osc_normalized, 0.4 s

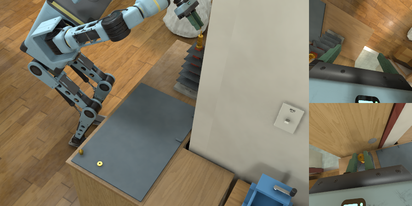R 680 -60 1141, 70 -23 -68, -30 -95 1, 19. L 566 162 1130, 0 0 -100, 0 100 0, 110. Base. Camera 854 -1401 2143, -17 64 -75, 96 29 2

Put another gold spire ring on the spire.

[0.063, -0.022, -0.064, 0.000, 0.000, 0.000, 0.83, 0.000, 0.000, 0.000, 0.000, 0.000, 0.000, -1.00, 0.000, 0.000, 0.000]
